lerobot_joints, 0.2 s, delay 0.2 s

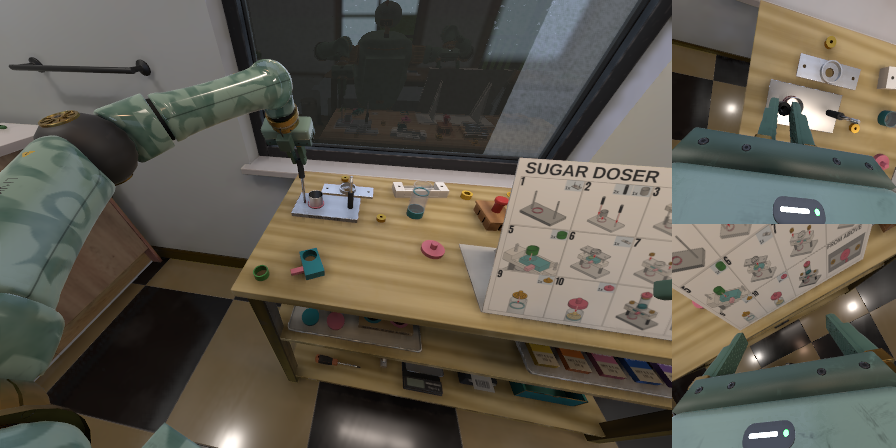R joints 106 76 -63 133 123 -117 -81, 470 -326 215, 49 -3 -87, -9 -100 -1, 110. L joints 114 44 -90 73 107 -93 -110, 705 337 164, 41 5 -91, 21 -98 3, 17. Torso joints 199. Base. Camera 209 31 438, 69 28 -67, 37 -93 0
{"right_j1.pos": 105.9, "right_j2.pos": 76.3, "right_j3.pos": -63.2, "right_j4.pos": 133.1, "right_j5.pos": 122.9, "right_j6.pos": -117.1, "right_j7.pos": -81.0, "right_grip.pos": 100, "left_j1.pos": 113.6, "left_j2.pos": 44.1, "left_j3.pos": -89.9, "left_j4.pos": 72.7, "left_j5.pos": 107.1, "left_j6.pos": -92.8, "left_j7.pos": -110.4, "left_grip.pos": 15, "t1.pos": 199.2, "forward.pos": 0.0, "left.pos": 0.0, "turn_left.pos": 0.0}

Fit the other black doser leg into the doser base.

{"right_j1.pos": 105.9, "right_j2.pos": 76.3, "right_j3.pos": -63.2, "right_j4.pos": 133.1, "right_j5.pos": 122.8, "right_j6.pos": -117.1, "right_j7.pos": -81.0, "right_grip.pos": 100, "left_j1.pos": 113.0, "left_j2.pos": 43.0, "left_j3.pos": -90.2, "left_j4.pos": 71.3, "left_j5.pos": 106.9, "left_j6.pos": -93.4, "left_j7.pos": -110.7, "left_grip.pos": 0, "t1.pos": 199.4, "forward.pos": 0.0, "left.pos": 0.0, "turn_left.pos": 0.0}
